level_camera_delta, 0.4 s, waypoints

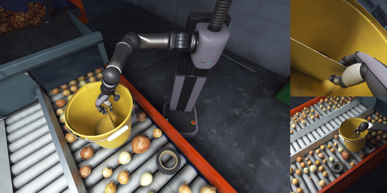R -197 558 341, 22 97 -13, -96 19 -21, 14, tips 12 26 105, 17 53 105, 3 53 105, -11 53 102. Camera 1620, -2 79 61, 100 3 0

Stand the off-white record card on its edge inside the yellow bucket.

R505501495498479507501t500500500i500500500m500500500r500500500
